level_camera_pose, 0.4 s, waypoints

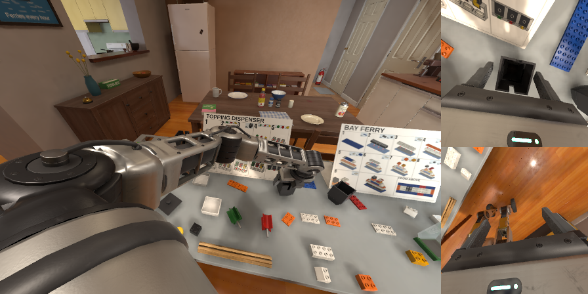R 347 321 -107, 0 100 0, 71 0 -71, 110. L 284 514 404, 1 94 34, 100 0 -4, 86. Base. Head 45 38. Camera 581, 0 61 79, 100 0 0
R587580223500600500571500429110 L571628351501594534600500496086 B500500500 E500500

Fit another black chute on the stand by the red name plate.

L571628351501594534600500496026
